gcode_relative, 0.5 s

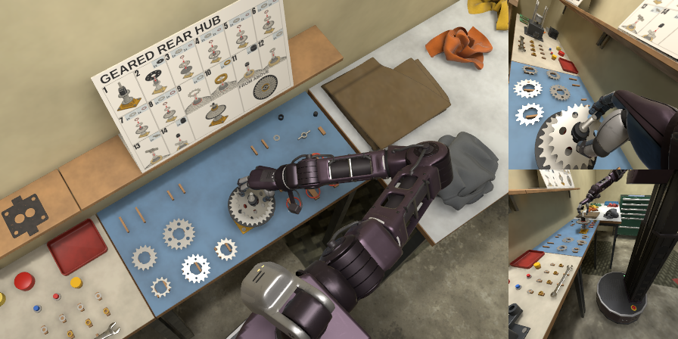R 387 -215 954, 10 19 -98, 84 51 18, 46, tips 12 10 105, 20 69 106, 5 68 105, -8 33 56, -18 33 50. Base. Camera 14 114 2256, 30 -26 -92, -67 -74 -1

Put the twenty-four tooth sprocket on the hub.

G91 G1 X-0.3 Y0.1 Z-12.6 A0.0 B0.0 C0.0 S46.9
